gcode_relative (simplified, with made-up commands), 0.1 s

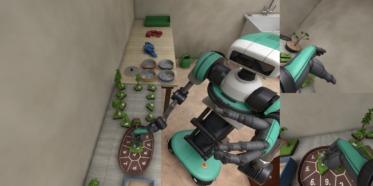R 625 -171 111, 60 31 -74, 46 -89 1, 6, tips 15 31 124, 16 58 125, 7 45 63, -10 43 56, -22 41 51. L 524 131 681, 61 -79 -2, -79 -60 -13, 96, tips 15 12 123, 21 -106 124, 4 -106 125, -13 -107 122, -28 -104 102. Base. Camera 763 171 1001, -34 -58 -74, -83 56 -5

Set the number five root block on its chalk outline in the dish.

T1 G91 G1 X14.7 Y16.2 Z-2.8 A0.2 B0.3 C-1.1 S0.0
